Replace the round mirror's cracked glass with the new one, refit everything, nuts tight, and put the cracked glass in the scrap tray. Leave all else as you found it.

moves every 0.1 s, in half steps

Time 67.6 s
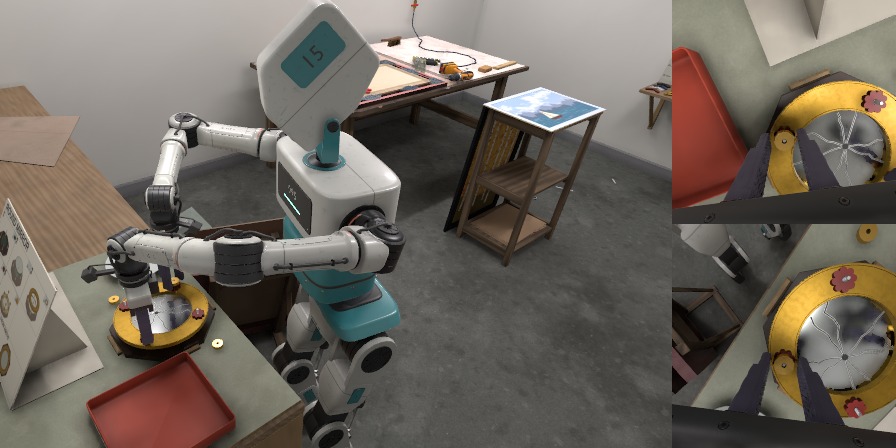C534 R406724498500600500462500408037e402646572 L402724451500600500455500589037e466635417

R500500500498614499500e499496502 L500502500500614500500e501510496
R499500502500614500500 L500500500498614499500
R500498500500614500500 L500500500498614499500
R500500500500614500500 L500500500500614500500e502510494
R500500500498614499500 L500500500500614500500
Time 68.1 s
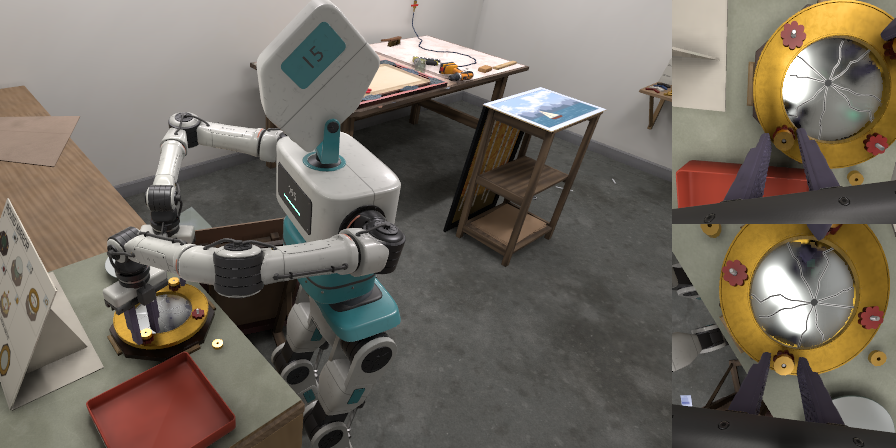C534 R406724498500600500400500502037e402646572 L402724451500600499567500574037e466639415

R500500500498614499500 L500500500500612500500
R500500500501614498500e501494498 L500502500501612498500e501508498
R498500499501614498500 L500500500500614500500
R498500499500614500500 L500500500500614500500
R502500501500614500500 L500500500500614500500e501506498
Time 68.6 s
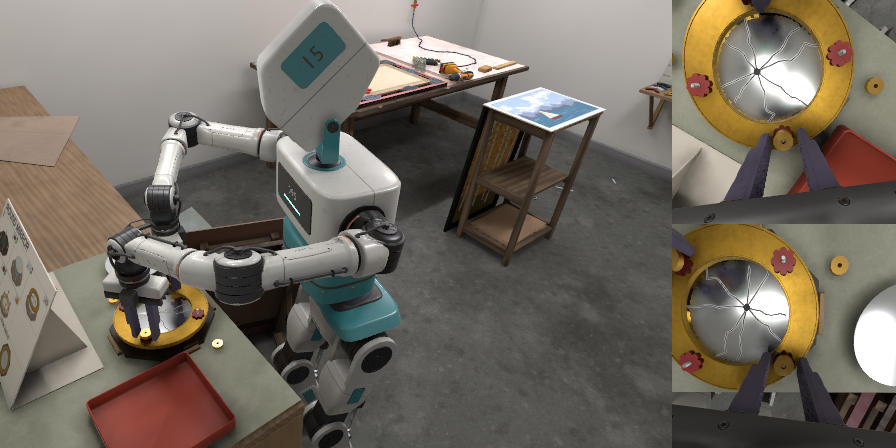C534 R405724498500600500456500590037e402645572 L402724451500600500597500475037e466642414

R502500501500614500500 L498500499500614500500
R500500500500614500500 L500500500500614500500
R500500500500614500500e500494500 L500500500500614500500e501506498
R498500499500612500500 L500500500500614500500
R500500500500604500463 L500500500500606500463
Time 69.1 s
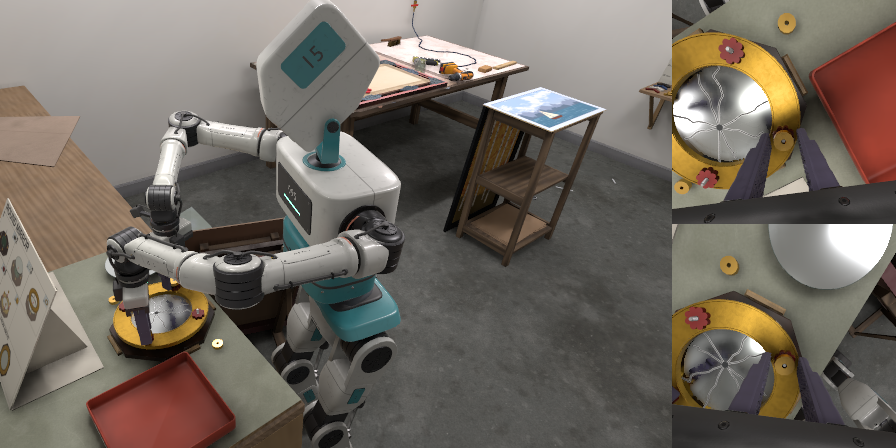C534 R406724498500600500550501586037e402645572 L402724451500600500533500406037e466644414

R500500500500566500500 L500502500500566500500
R500500500500524500500 L500500500500524500500
hold
hold
L500500500500498500500
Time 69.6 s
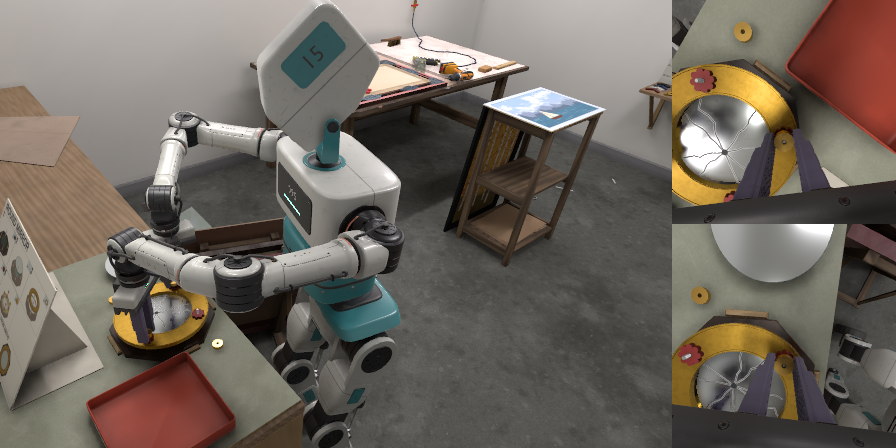C534 R406724498500600500580500560025e402645572 L402724451500600500493500400026e466645413

R500500500498490499500 L500500500500490500500e499492502
R500500500500450500500 L500500500500450500500e499486504
R500500500500408500500 L500500500500408500500
R498500499500390500500e500500500 L500500500500390500500
R498500499499388502500 L501500498500386500500
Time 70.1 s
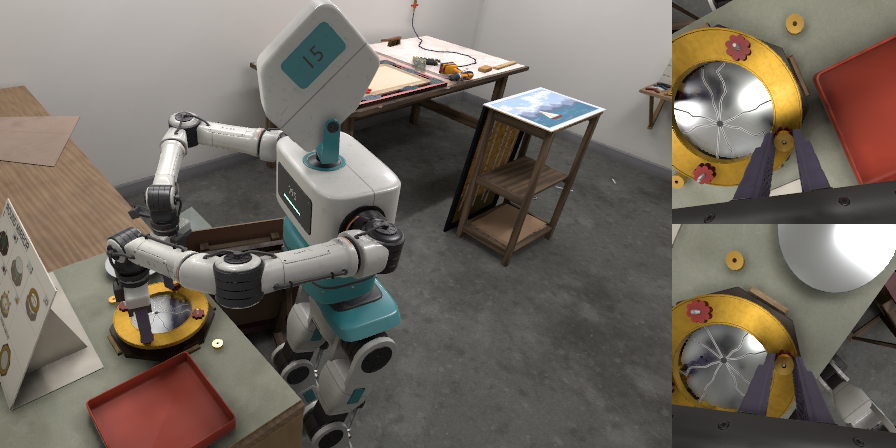C534 R406724498500600500544500590025e402645572 L402724451500600500540500408026e466643414

R498500499499386502500 L501500498500386500500
R500500500499386502500 L501500498499386502500e499488502
R500500500499386502500e501496498 L501500498499386502500
R498500499499386502500 L501500498500386500500
R498500499499386502500 L501500498500386500500
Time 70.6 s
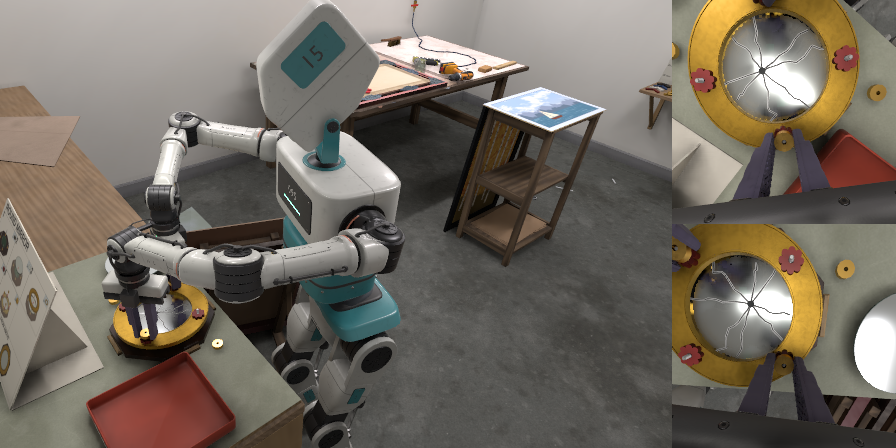C534 R406724498500600499432501574025e402645572 L402724451500600500600500504026e466641415

R498500499499386502500 L501500498500386500500e499488504
R500500500499386502500 L501500498500386500500
R498500499499386502500 L501500498500386500500
R498500499501386502500e501496498 L502500499500386500500e501486502
R498500499501386502500 L502500499500386500500
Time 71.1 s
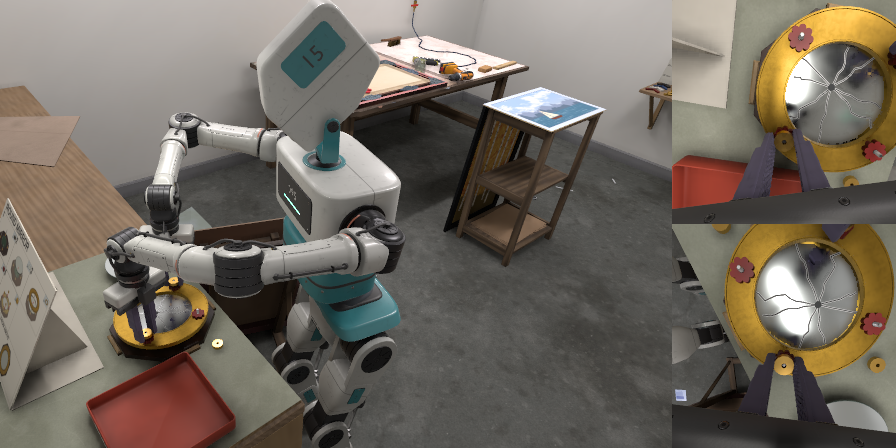C534 R406724498500600499403500474025e402646573 L402724451500600500543500590026e466638416

R498500499501386502500 L502500499498386499500e497484510
R498500499499386502500 L502500499498386499500
R498500499499386502500 L502500499500386500500
R498500499499386502500 L502500499500386500500e500480508
R498500499499386502500 L502500499500386500500
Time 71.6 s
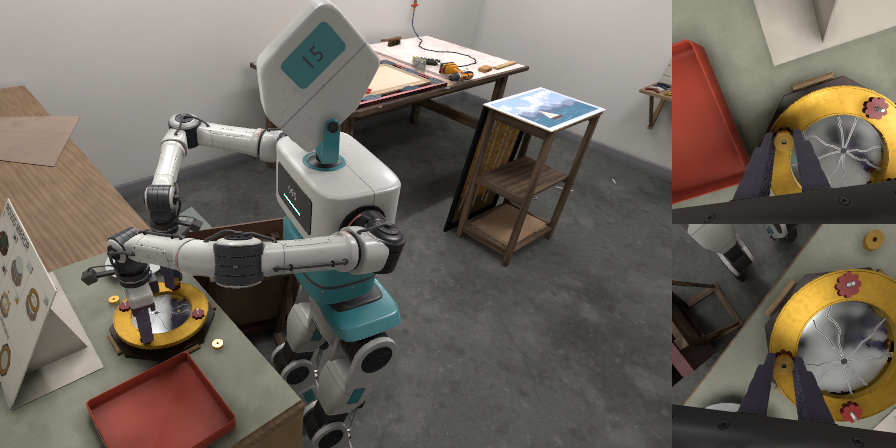C534 R406724498501600500478500402025e402646572 L402724451500600500440500580026e466634417

R498500499499386502500e500496500 L502500501500386500500
R498500499499386502500 L502500501500386500500
R498500499498386501500 L502500501500386500500e499482512
R498500499498386501500 L502500501500386500500
R498500499499394502512 L500500500500394500511
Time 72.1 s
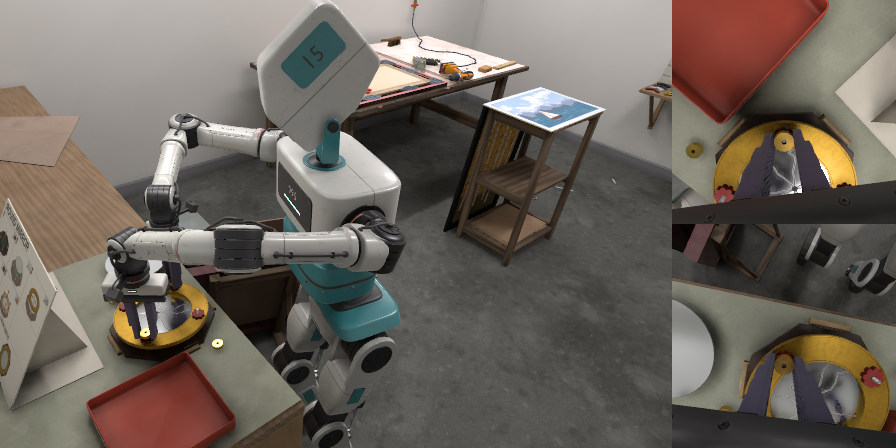C534 R406724498501600500577500436025e402646572 L402724451500600500401500483026e465630420

R498500499499434502500 L500498500500434500500
hold
R500500500499496502500
L500500500500500500500
hold
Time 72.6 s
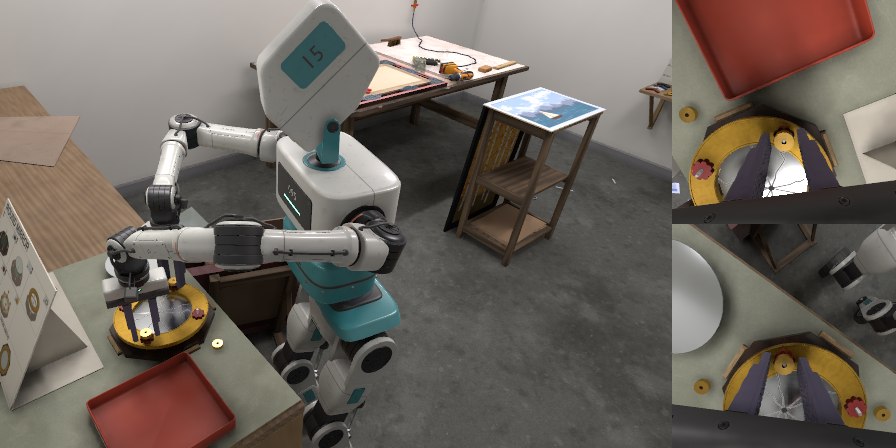C534 R406724498500600500592500461037e402647572 L402723451500600500410500455037e465629421

R500500500
hold
hold
R500500500498550499500e500492500 L500500500500548500500e501502498
R500500500498598499500 L500500500500598500500
R500500500501612498500 L500500500500614500500e501514490
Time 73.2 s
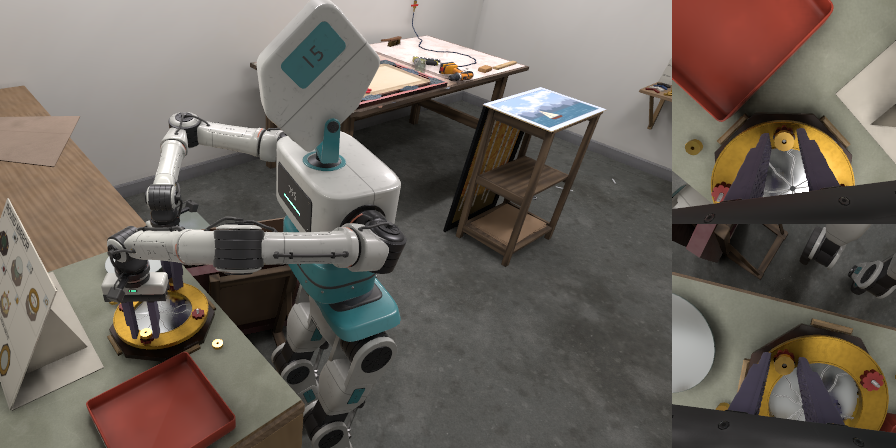C534 R406724498499600499564500423037e402646573 L402723451500600500400500501037e466630420

R501500498501614498500 L500502500500614500500
R501500498500614500500 L499502502501614498500
R500500500498614499500 L500500500499612498500e502514494
R500500500498614499500e501494504 L501500498500612500500
R499500502501614498500 L500500500500614500500
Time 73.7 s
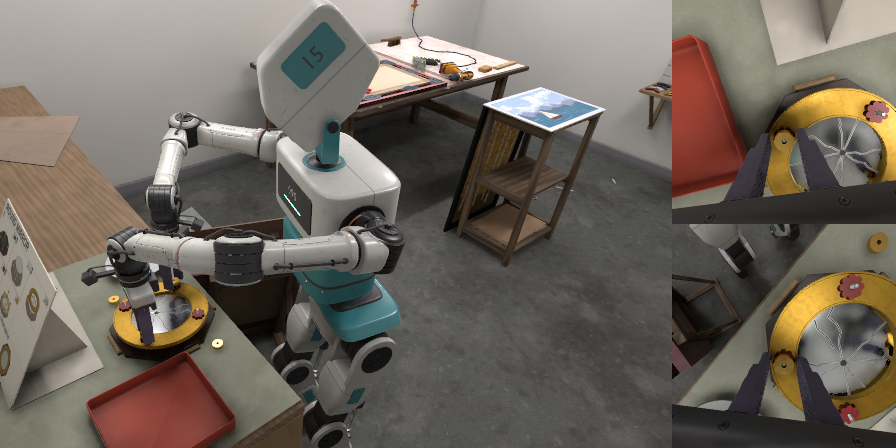C534 R406724498500600499461499408037e402646572 L402724450500600500454500589037e466634417

R500500500501614498500 L500500500500614500500e500512494
R501502498498614499500 L500500500500614500500
R500502500498612499500 L500500500500614500500
R500500500500612500500 L500502500498614499500e498510499
R500498500500614500500 L500500500498614499500
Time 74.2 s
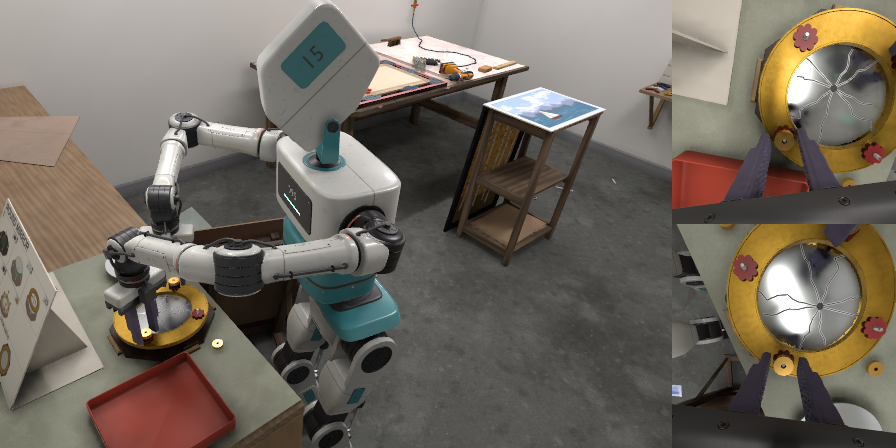C534 R406724498500600500400500491037e402646572 L402724451500600499558501581037e466638415

R500498500500614500500 L500500500500614500500
R500500500500614500500e500494500 L500500500500614500500e501508496
R500500500498614499500 L500500500501614498500
R500500500498614499500 L500500500500614500500e498506499
R500502500501614498500 L500500500500614500500
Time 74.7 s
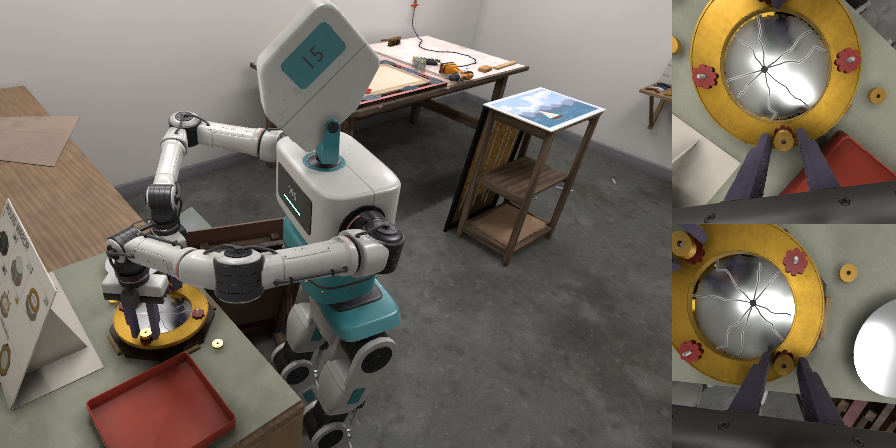C534 R406724498500600499446500584037e402645573 L402724451500600500599500486037e466641415

R500502500501614498500 L500500500500614500500
R500500500500614500500e500494500 L500502500500612500500e501510496
R500500500500614500500 L500500500500614500500
R500500500500614500500 L499498502500614500500e503504497
R500500500501614498500 L500502500500614500500
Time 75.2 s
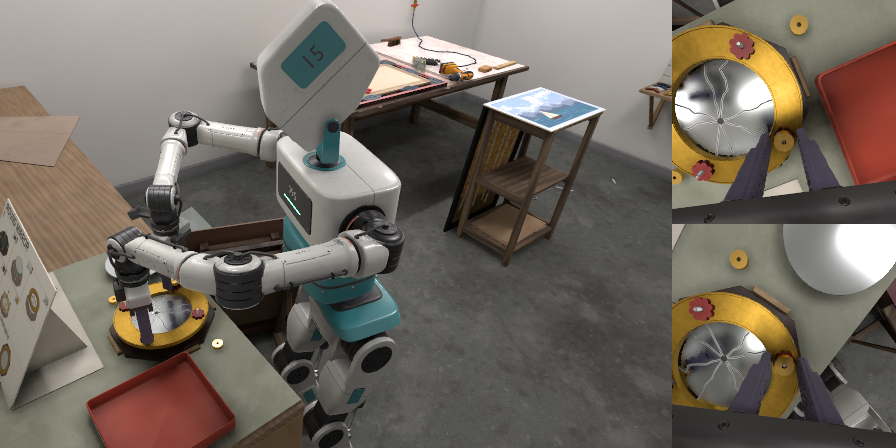C534 R406724498500600500550500586037e402645572 L402723451500600500533500406037e466643414

R500500500500606500463 L500500500500606500463e501506498
R500500500500566500500 L500500500500566500500
R502500501500522500500
L500500500500504500500
R498498499500500500500
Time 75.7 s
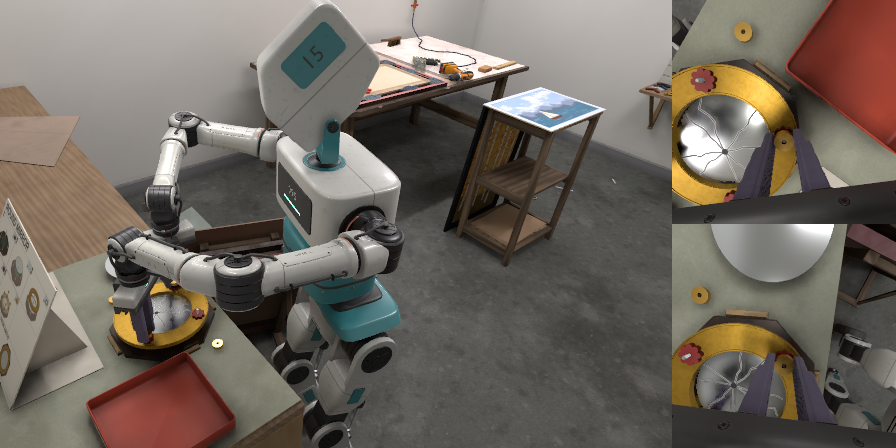C534 R406724498500600500580500560025e402645572 L402724451500600500493499400026e466644413

hold
R498498499500492500500 L500500500500490500500
R498498499500450500500 L500500500500450500500
R500498500500408500500e500496500 L500500500500408500500e499488504
R498498499500390500500 L500500500500390500500
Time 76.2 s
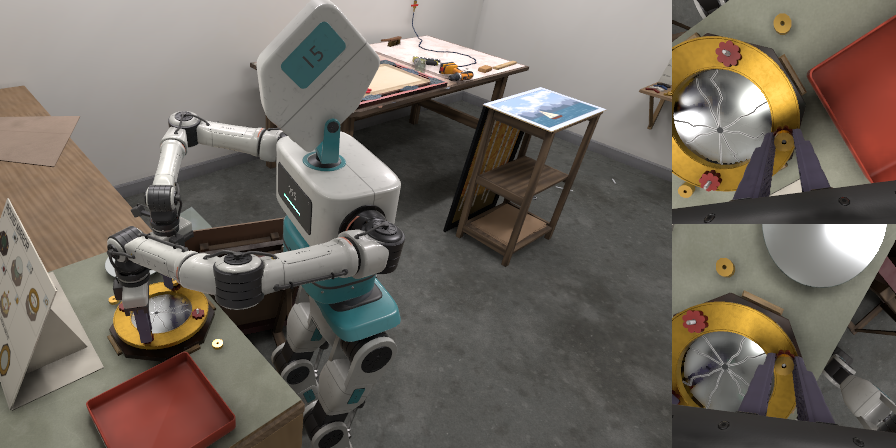C534 R406724498500600500544500590025e402645572 L402723451500600499539500408026e466643414

R498498499500386500500 L500500500500386500500
R498498499499386502500 L501500498500386500500e499492502
R498498499499386502500 L501500498500386500500
R498498499499386502500 L501500498500386500500
R498498499499386502500e500496500 L501500498499386502500e499490502
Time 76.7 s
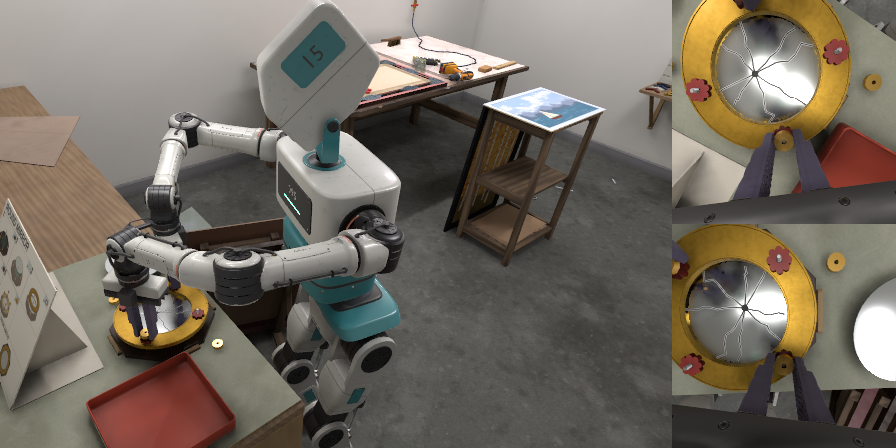C534 R406724498500600500441500581025e402646572 L402723451500600500600500492026e466642414

R498498499499386502500 L501500498499386502500
R498498499499386502500 L501500498500386500500e498484506
R498498499499386502500 L501500498500386500500
R498498499499386502500 L501500498500386500500
R498498499499386502500 L501500498500386500500e499490504
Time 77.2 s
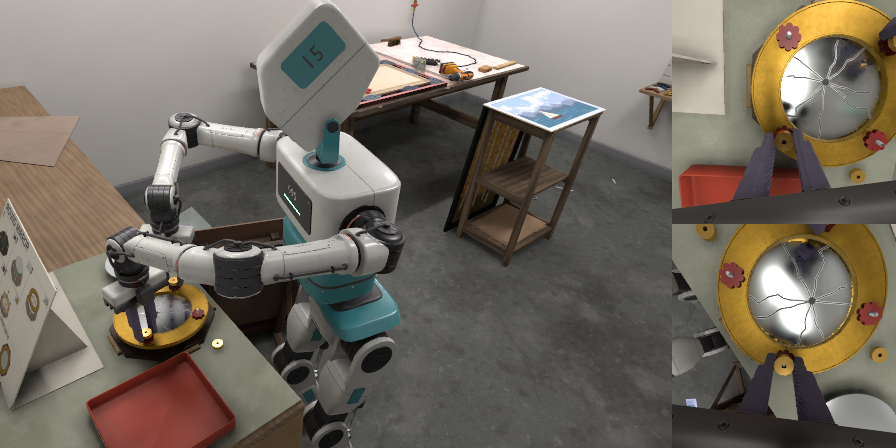C534 R406724498500600500401500485025e402646572 L402723451500600500553500585026e466639415

R498498499499386502500 L502500499498386499500
R498498499499386502500e500494500 L502500499498386499500e500486506
R500498500499386502500 L502500499500386500500
R500498500499386502500 L502500499500386500500e500482506
R500498500499386502500 L502500499498386499500
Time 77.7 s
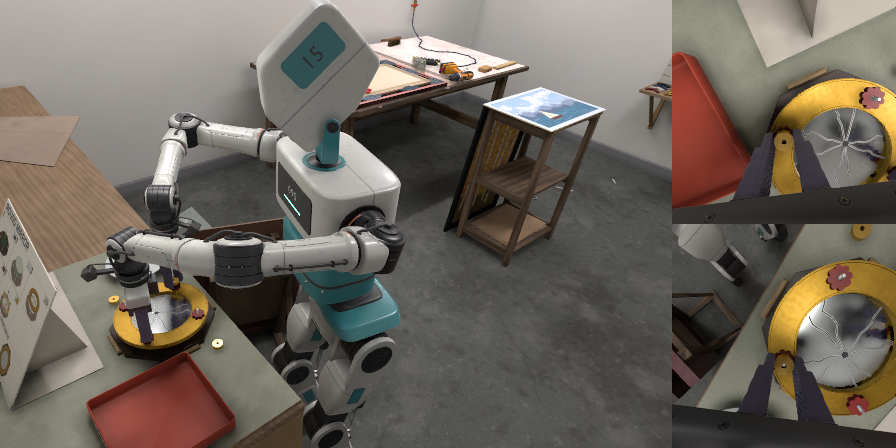C534 R406724498501600500468500405025e402646572 L402723451500600500449500586026e466635417

R500498500499386502500 L502500501498386499500
R500498500499386502500 L502500501500386500500e500484508
R500498500499386502500 L502500501500386500500
R500498500499386502500e499496502 L502500501500386500500e499482512
R500498500499386502500 L500500500500386500500
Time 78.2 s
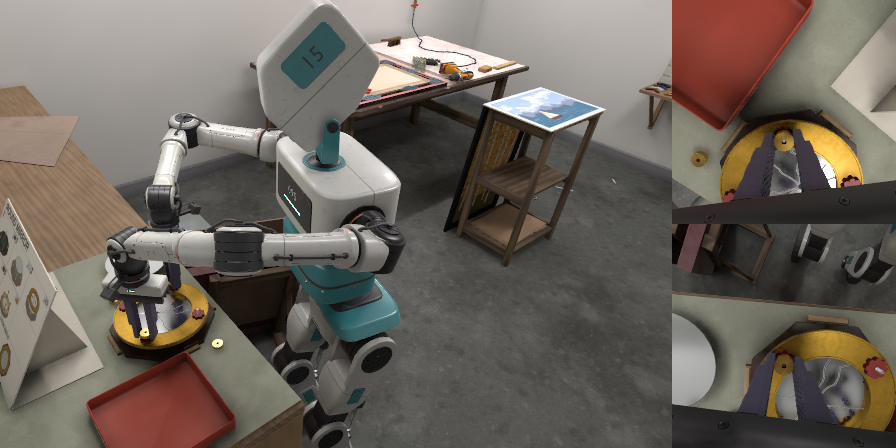C534 R406724498500600500569500428025e402646572 L402723451500600500400500494026e466631419

R500498500500394500512 L500500500500394500511
R500498500500434500500 L500500500500434500500
R500498500499476502500 L500500500500478500500
R500500500 L500500500500496500500
hold
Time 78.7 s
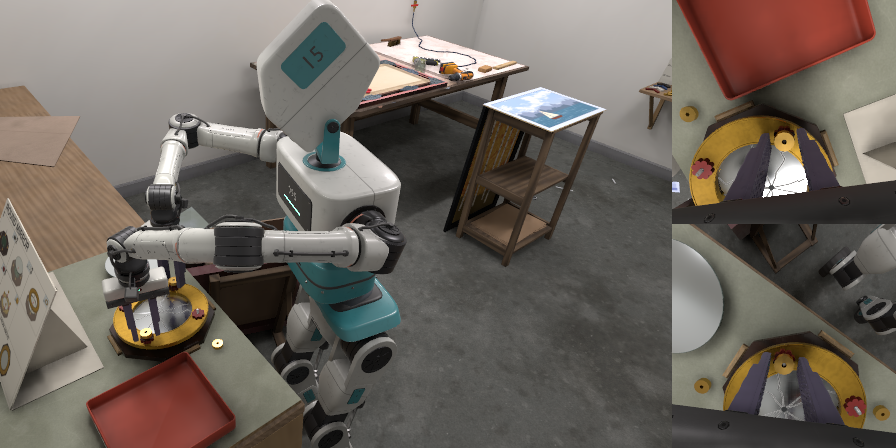C534 R406723498499600499592500461037e402646573 L402723451500600500411500455037e466629420

hold
R500502500501550498500 L500500500500550500500e500500500
R500500500501598498500 L500500500500598500500
R500500500500612500500e500494500 L500500500500612500500
R500500500498614499500 L500500500500614500500
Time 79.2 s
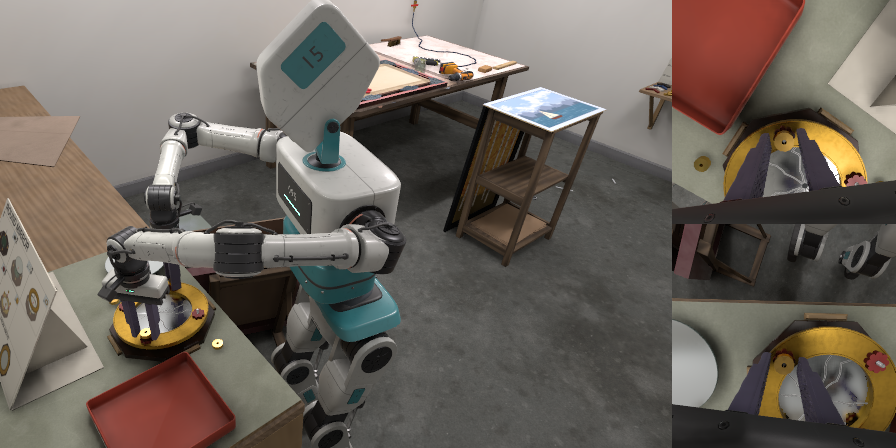C534 R406724498500600500546500411037e402646572 L402723451500600500403500522037e466631419

R500500500498614499500 L500500500500614500500e500514492
R500500500500614500500 L500500500500614500500
R500500500501614498500 L500500500500614500500
R500500500499614498500e500494500 L500500500498614499500e499512496
R500500500498614499500 L500502500498614499500
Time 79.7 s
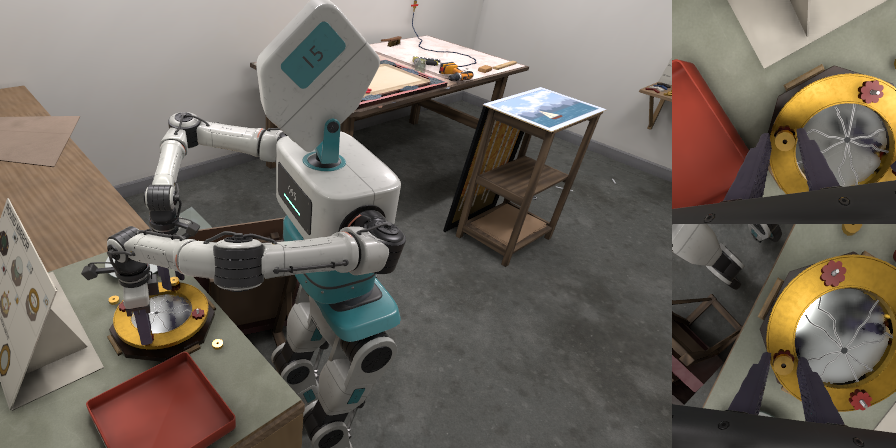C534 R406724498500600500442500418037e402646572 L402723451500600499475500597037e466635416

R500500500500614500500 L499500502501614498500e498510499
R500500500500614500500 L500500500501614498500
R500500500500614500500 L500500500500614500500
R500500500498614499500 L500500500500612500500e501510496
R500500500498614499500e501498498 L500500500500612500500
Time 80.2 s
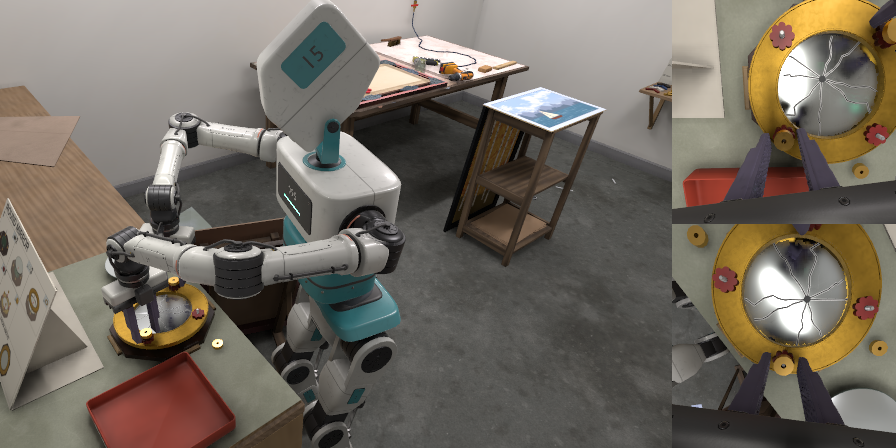C534 R406724498500600499401500514037e402646572 L402723451500600500574500567037e466639415

R500498500500612500500 L500500500500614500500
R501498498500612500500 L500500500500614500500
R501500498498614499500e500496500 L500500500500614500500e501508498
R500502500498614499500 L500500500500614500500
R499500502501614498500 L500500500500614500500
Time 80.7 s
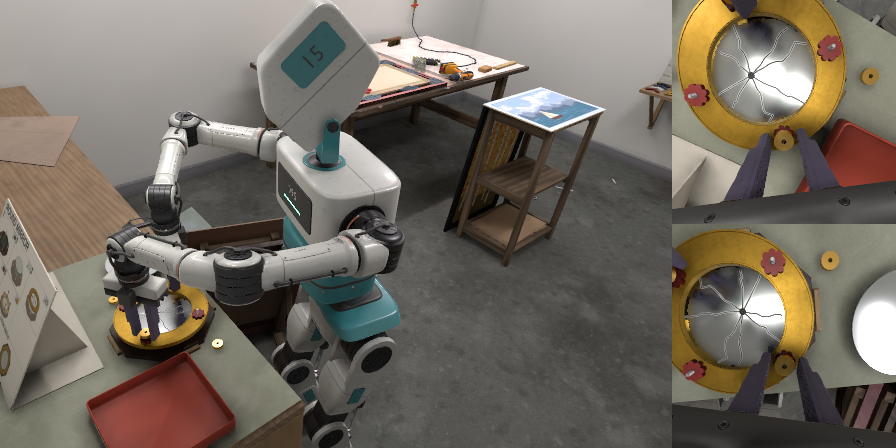C534 R406724498500600499466501594037e402645572 L402723451500600500594500465037e466642414

R499500502501614498500 L500502500500614500500e501506498
R500500500500614500500 L500500500500614500500
R500500500500614500500e500496500 L500500500500614500500
R500500500500614500500 L500500500500614500500
R500500500500606500463 L500500500500606500463e500500500
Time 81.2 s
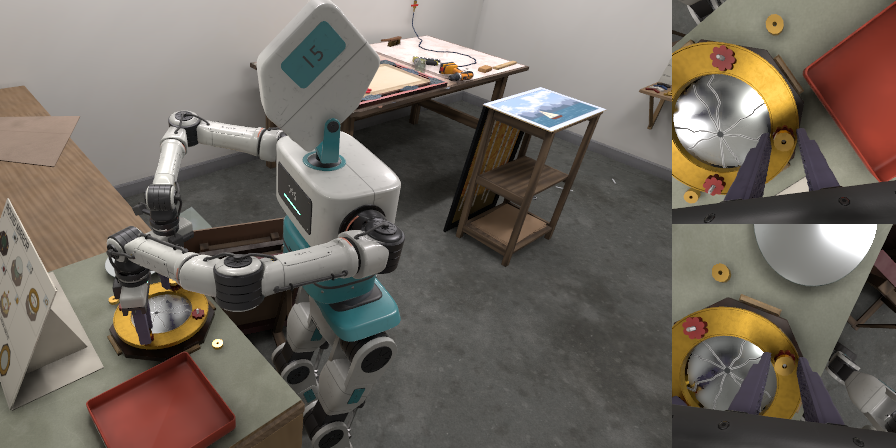C534 R405723498499600500567501574037e402645572 L402723451500600500513500401037e466644414

R502502501501566498500 L500500500500566500500
R500500500500524500500 L500498500500524500500
R500500500500504500500 L500500500
hold
L500502500500498500500
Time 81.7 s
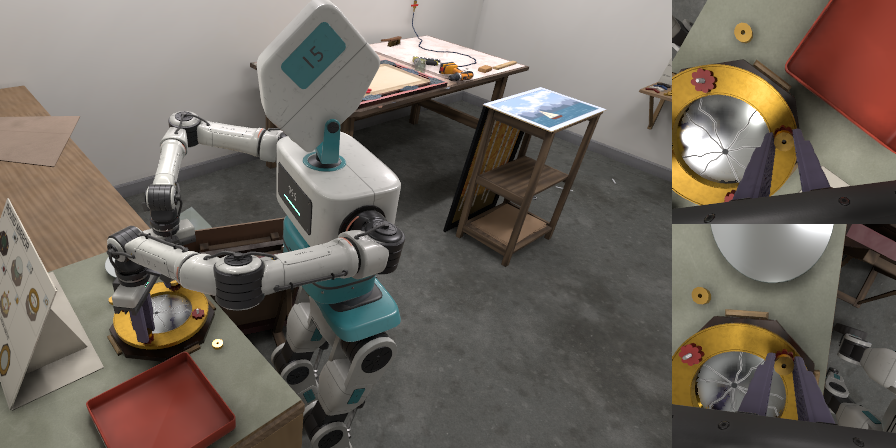C534 R406724498500600500580500559025e402645572 L402723451500600499493499400026e466644414

R500500500500490500500 L500502500500490500500
R500500500500452500500e501492498 L500502500500452500500
R500500500500410500500 L500500500500410500500
R500500500500392500500 L500502500500392500500
R500500500500390500500 L500502500500390500500e499494502
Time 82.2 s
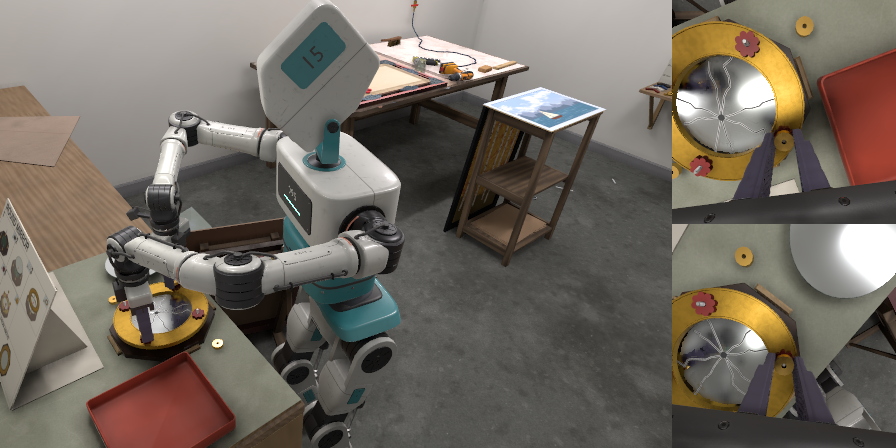C534 R406724498500600500525500597025e402645572 L402723451500600500557500418026e466644414

R500500500500390500500 L501502498499390502500
R500500500499390502500 L501502498499390502500e500492500
R500500500499390502500 L501500498500388500500
R500500500500388500500 L501500498500388500500e499488504
R500500500502388501500 L501500498500390500500
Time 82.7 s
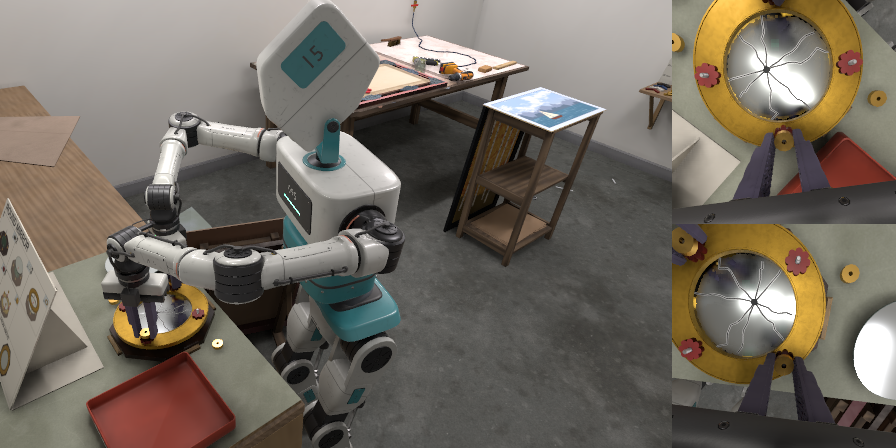C534 R406724498500600499436501577025e402645573 L402723451500600500600500499026e466641415

R500500500499390502500 L501502498500390500500e499490504
R500500500499390502500 L501502498500388500500
R500500500501388502500e500492500 L501502498500388500500
R500500500501388502500 L501500498500390500500e501486502
R500500500501390502500 L501500498498390499500
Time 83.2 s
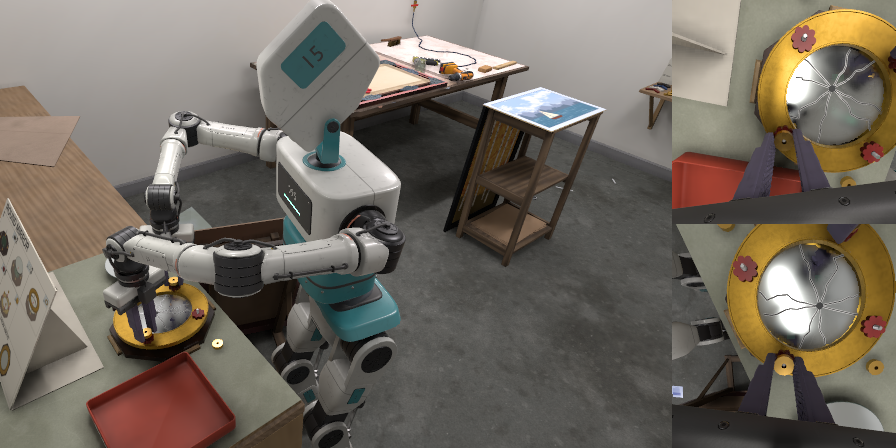C534 R406723498500600499402500481025e402645572 L402723451500600500550500587026e466638415

R498500499499390502500 L502502499498388499500
R498500499499390502500 L502502499499388502500e501482504
R498500499499390502500 L502502499500390500500
R498500499499388502500 L502502499498390499500
R498500499499388502500 L502500499498390499500e497486510
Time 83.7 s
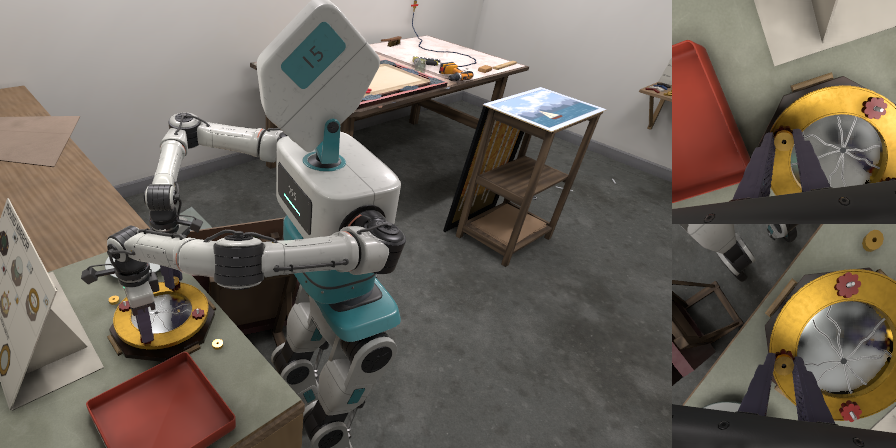C534 R406723498500600500479500402025e402646572 L402723451499600500440500580026e466635417

R498500499499390502500 L502500501500390500500
R498500499499390502500e500496500 L502502501500390500500e497486510
R500500500499388502500 L500502500500390500500
R500500500499390502500 L500502500500388500500e499482512
R500500500500390500500 L500500500500388500500
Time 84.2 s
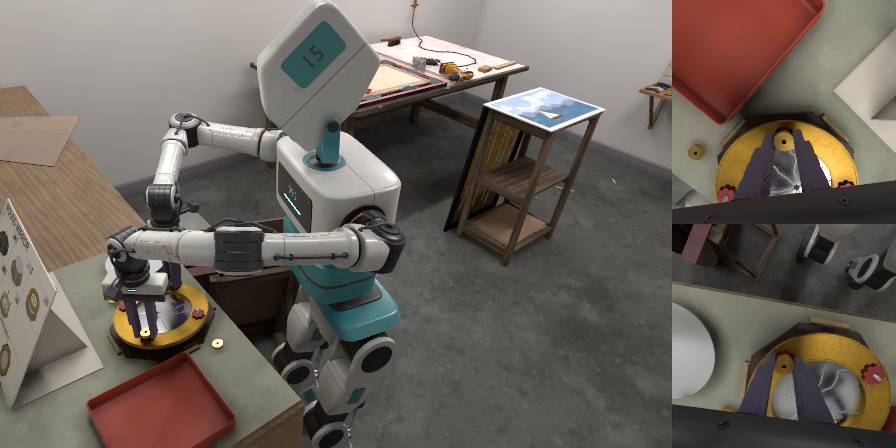C534 R406723498500600499574500433025e402646573 L402723451500600499401500486026e466631419

R500500500500390500500 L500500500500390500500e501482513
R500500500501398502500 L500500500500398500500
R500498500501436502500 L500498500500436500500
R501494498500478500500 L500496500
R500490500 L500490500
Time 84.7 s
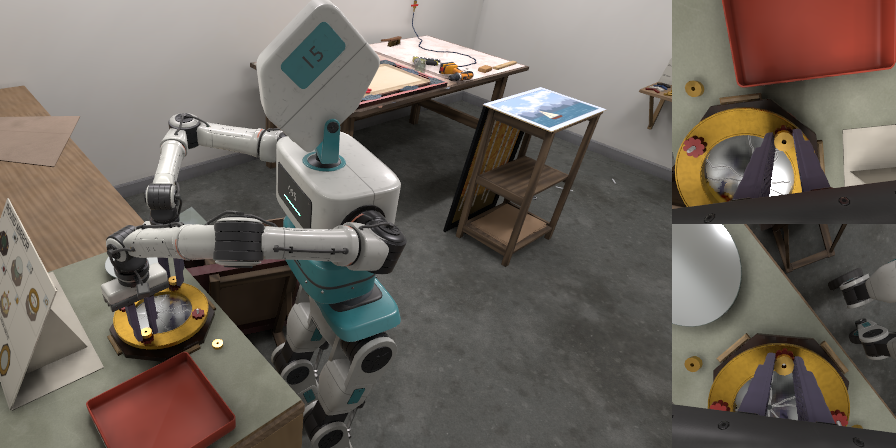C534 R406723498500600499599500487025e402646573 L402723451500600500426500433026e465628422

R500488500500500500500 L500488500
hold
hold
hold
R499494502500502500500 L500494500
R497490503500506500500 L506488500500502500500
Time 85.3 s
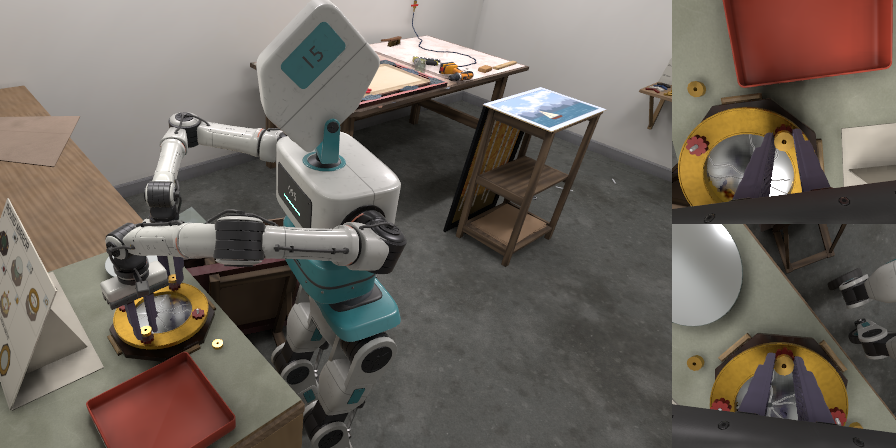C534 R406721498500600500599500487025e402646573 L402721451500600500426500433026e466627421

R494488515500524500500e504486518 L526486496500510500500
R489488528500544500500 L550488492500518500500e528466470
R483496541500566500500 L573492488500526500500e540460459
R480506551501584498500 L588500486500534500500e548466451
R481522549501592498500 L594512488501538498500e548478451
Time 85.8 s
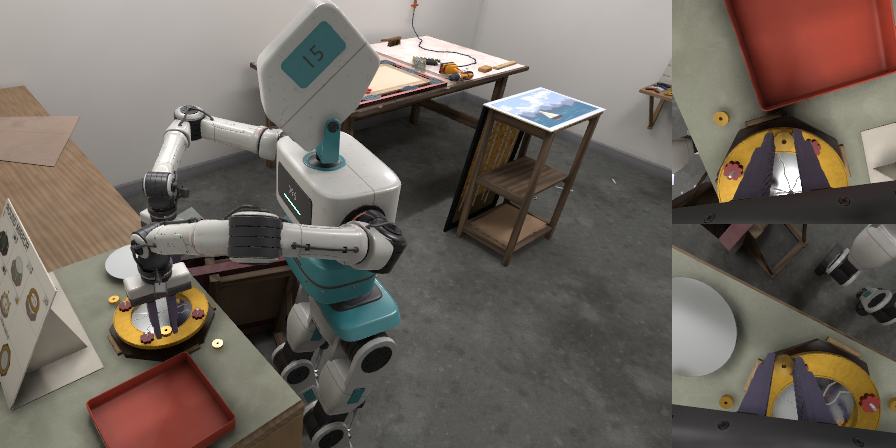C534 R402720507500600499581500441025e404644582 L417719448499600499414499449026e475618412

R484532539500594500500 L590520487501538496500e543488455
R488542530500594500500 L582532486501538498500
R491546520500592500500 L571542488501538498500
R495546511500590500500 L552550493501538498500
R497544503500584500500 L532556496501534498500e496534482
